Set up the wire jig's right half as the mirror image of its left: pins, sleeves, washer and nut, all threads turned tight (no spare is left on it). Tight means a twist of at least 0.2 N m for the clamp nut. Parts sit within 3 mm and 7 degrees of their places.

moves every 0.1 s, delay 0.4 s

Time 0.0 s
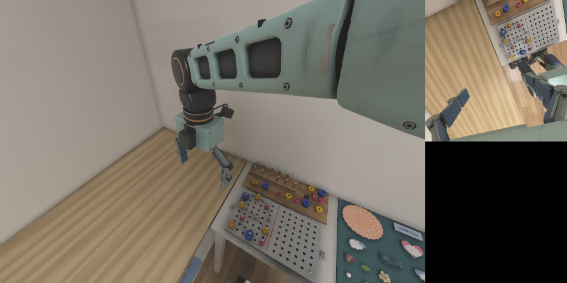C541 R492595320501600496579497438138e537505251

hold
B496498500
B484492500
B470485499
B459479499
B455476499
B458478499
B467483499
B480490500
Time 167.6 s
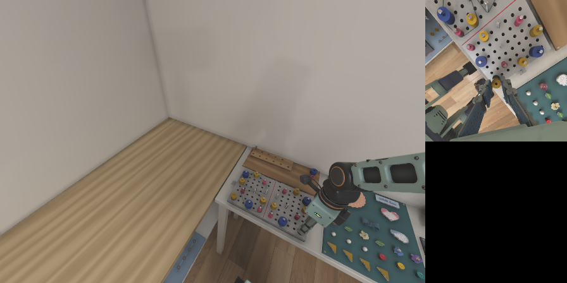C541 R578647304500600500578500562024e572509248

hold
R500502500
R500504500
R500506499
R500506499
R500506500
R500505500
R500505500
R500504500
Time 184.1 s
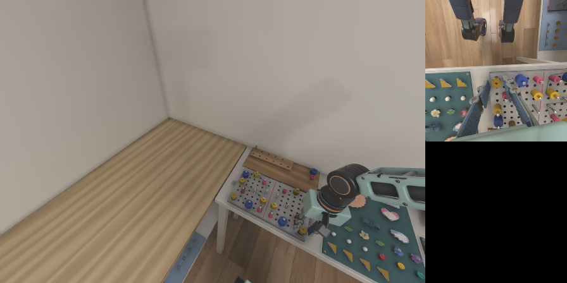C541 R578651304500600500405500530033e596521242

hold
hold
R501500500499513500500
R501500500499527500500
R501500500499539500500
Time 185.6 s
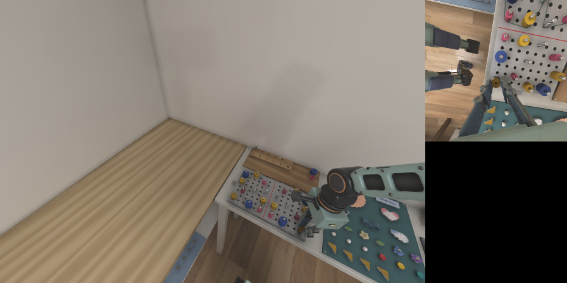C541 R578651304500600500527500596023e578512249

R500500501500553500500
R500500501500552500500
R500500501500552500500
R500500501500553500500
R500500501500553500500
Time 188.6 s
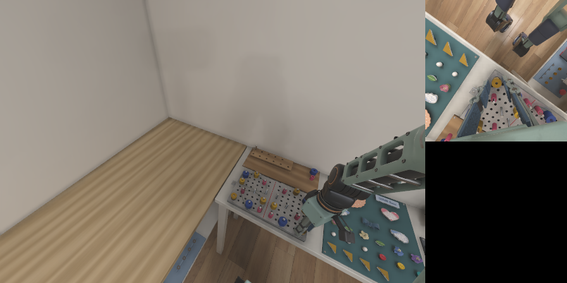C541 R578651304500600500409500458035e555509260

R499500500500447499500
R499500500500447500500
R500500500500447500500
R500500500500447500500
R500500499500447500500
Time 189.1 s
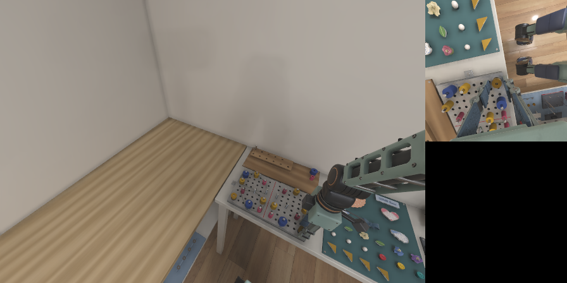C541 R578651304500600500483500402035e558509258

R500501499500448500500e513502495
R500501500500448500500
R500500500500447500500
R500499500500448500500
R500500500500447500500
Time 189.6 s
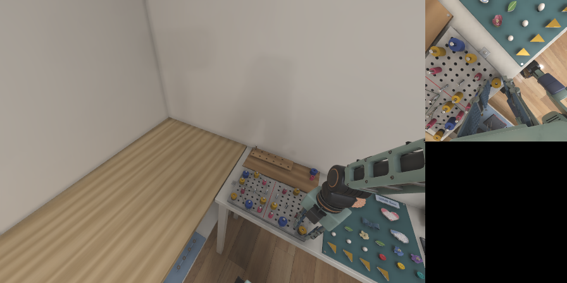C541 R578652304500600500573500432035e564509256

R500500500500447500500
R500500500500448500500
R500500500500447500500
R501500500500447500500
R501500500501447500500e517505492
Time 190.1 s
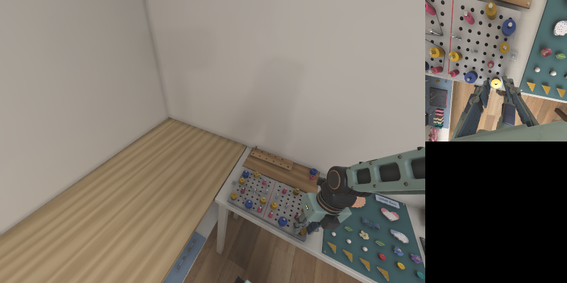C541 R578651304500600500599500514035e569510253

R500500500501447500500
R500500500500447500500
R500501500500447499500
R500500500500447500500
R500500500500448500500
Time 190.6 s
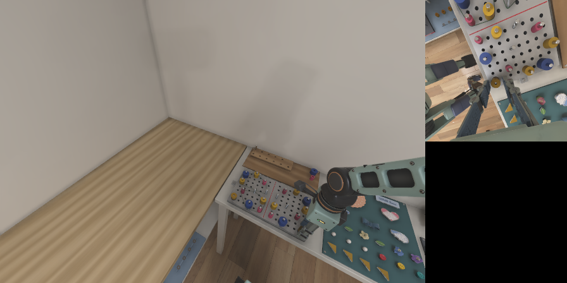C541 R578651304500600500542500591035e577512250

R500500500500447500500
R500500500500448500500
R500500500501450500500
R500500501501458500500e521513491
R500500500500468500500
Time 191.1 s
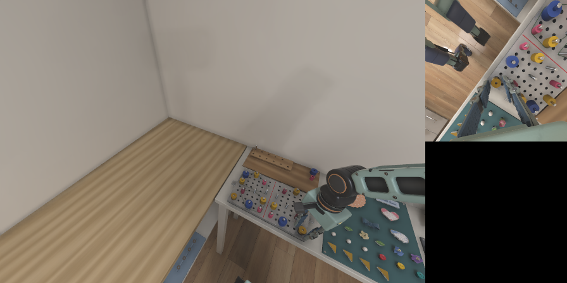C541 R578651304500600499438500578035e587516246

R500501500500483500500
R500501500500494500500
R500500500
R500500500500500500465
R500500500
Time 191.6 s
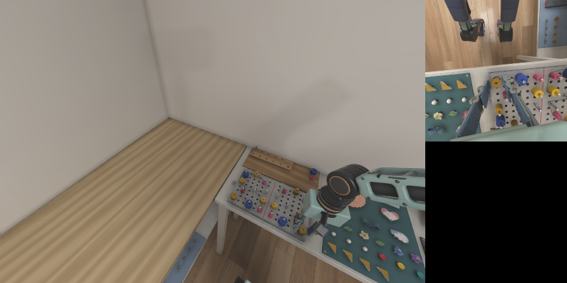C541 R578652304500600500405500531035e597522242

hold
hold
hold
hold
hold
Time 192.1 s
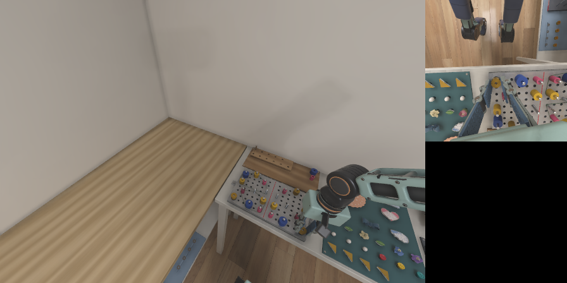C541 R578652304500600500405500530024e597522242

hold
R501500500500513500500
R501500500500527500500
R501500500500539500500
R500500500499548500500
R500500500499552500500
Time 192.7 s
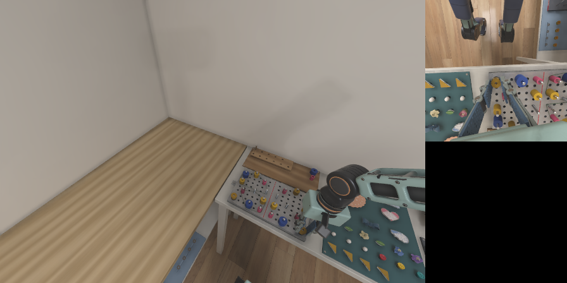C541 R578652304500600500407500537023e596521243

R500500500500553500500
R500500500500553500500
R500500500500553500500
R500500500499553500500
R500500500499553500500
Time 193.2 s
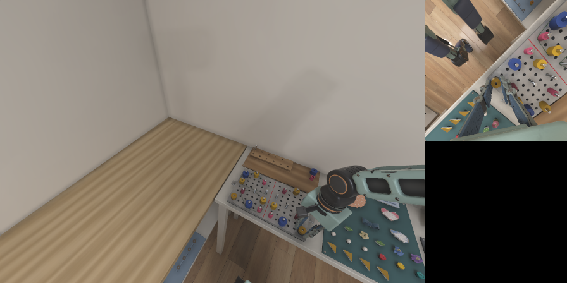C541 R578652304500600500469500595023e585515247

R500500500500553500500
R500500501500553500500
R500500501499553500500
R500500501499552500500
R500500501500553500500
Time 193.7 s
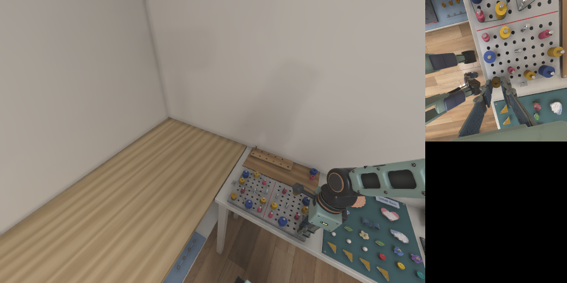C541 R578652304500600500570500571023e575511251

R500500501500552500500e492498503
R500500501500553500500
R500500501500552500500
R501500501500552500500
R501500501500552500500
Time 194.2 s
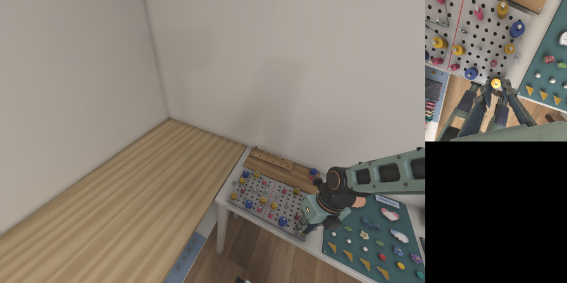C541 R578652303500600500599500489023e568510254

R501500501500552500500
R501500501500553500500
R501500501500552500500
R501500501500553500500
R501500501500553500500
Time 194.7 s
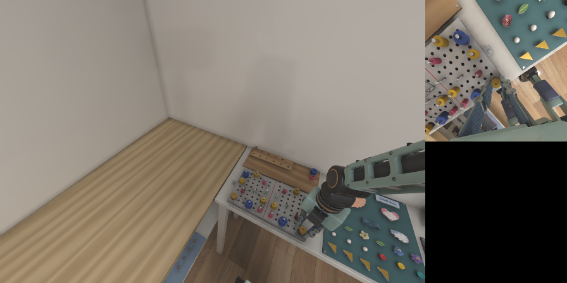C541 R577652304500600500545500411023e562509257

R501500501500552500500
R502500501500552500500
R502500500500552500500
R501500500500544500500
R501500500500532500500
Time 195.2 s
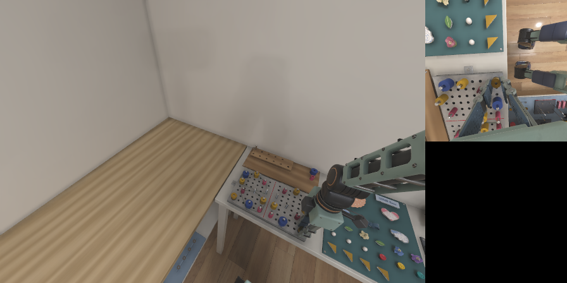C541 R577652304500600500442500418023e557509259

R501500500500517500500
R501500500500506500500
hold
hold
R501500500500499500512
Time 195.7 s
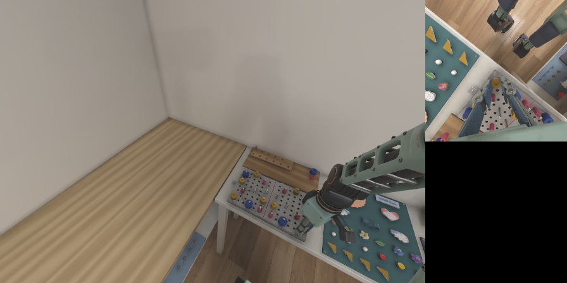C541 R578652304500600500406500465023e554509261

hold
hold
hold
R500500499500493500500
R500500500500481500500
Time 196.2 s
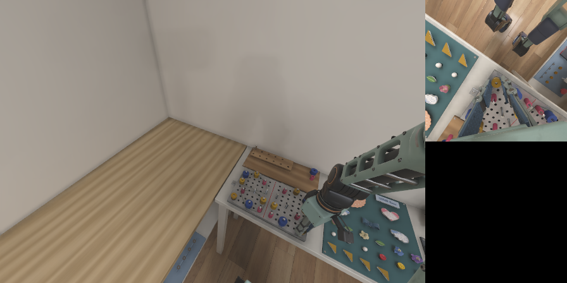C541 R578651304500600500406500466035e554509261

R500500500500468500500
R500500500500456500500e510500496
R500500500500449500500
R500500500500447500500
R499500500500447500500
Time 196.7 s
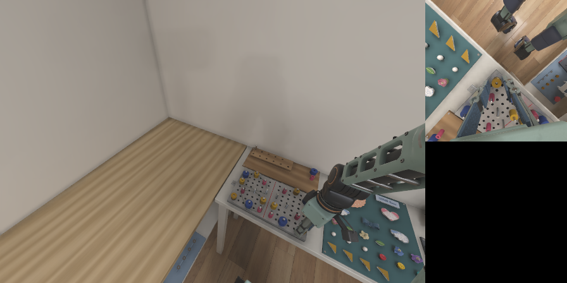C541 R578652304500600500424500435035e555509260

R500500500500448500500
R500500499500448500500
R500500500500448500500
R500500500500448500500
R500500500500448500500
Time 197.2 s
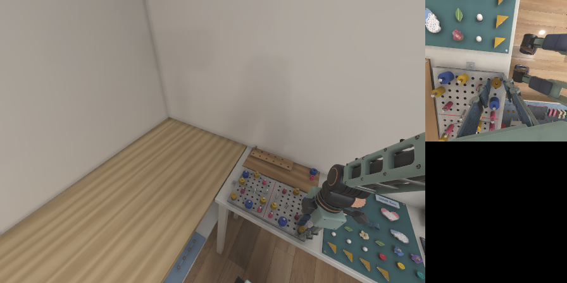C541 R578652304500600500512500401035e560509258

R500500500501448500500e512501494
R500500500501446500500
R500500500500446500500
R500500500500447500500
R500500500500448500500
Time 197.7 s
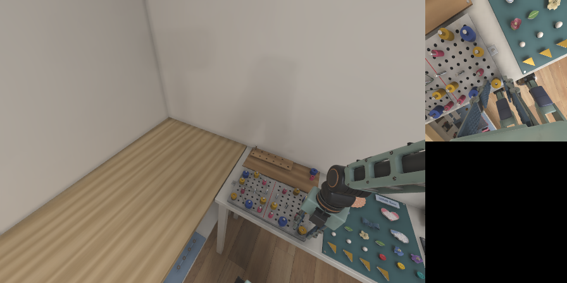C541 R578652304500600500585500447035e565509255

R500500499500447500500
R500500500500448499500
R501500500500447500500
R500500500500447500500e518505492
R500500500501448500500
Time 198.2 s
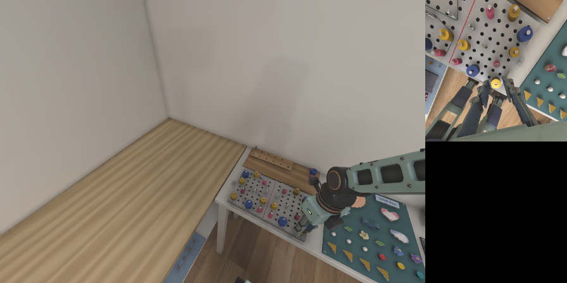C541 R578652304500600500590500543035e572511253

R500501500500447500500
R500500500500447500500
R500500500500448500500
R500500500500448500500
R501500500500448500500
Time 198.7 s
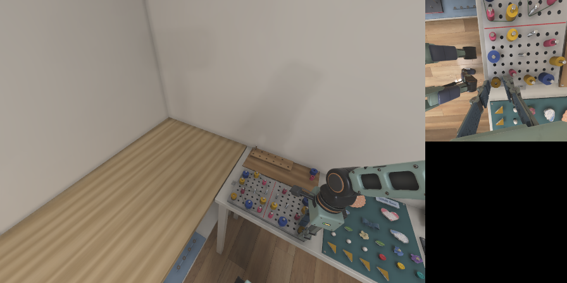C541 R578652304500600500513500599035e580513249

R500500500501447500500
R500500500501453500500
R500501500500462500500
R500501500500475500500
R500500500500489500500
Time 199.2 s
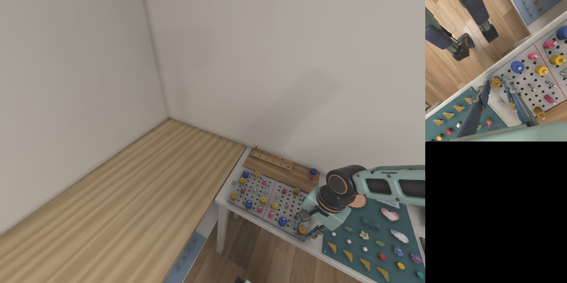C541 R578652304500600500419500558035e591518245

hold
hold
R500500500500500500465
hold
hold
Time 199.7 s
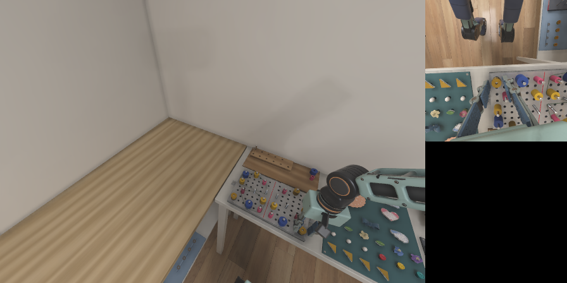C541 R578652304500600500405500530035e596521243

hold
hold
hold
hold
hold
R501500500500513500500
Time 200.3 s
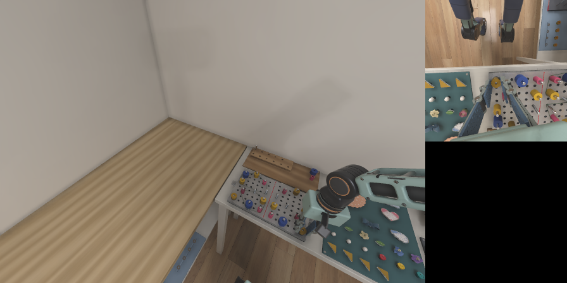C541 R578652304500600500405500530024e596521243

R501500500500527500500e491494503
R501500500500540500500
R501500500500550500500
R500500500499554500500
R500500500499554500500
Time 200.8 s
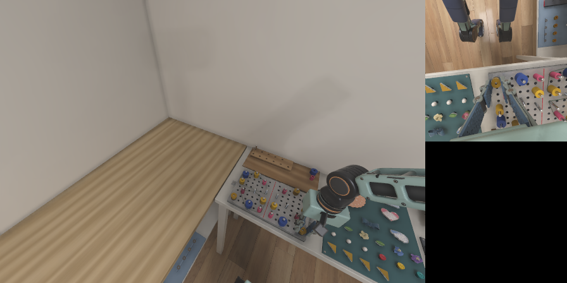C541 R578652304500600500412500548023e595520243

R500500500499555500500
R500500500500554500500
R500500500500554500500
R500500500499555500500
R500500500499554500500
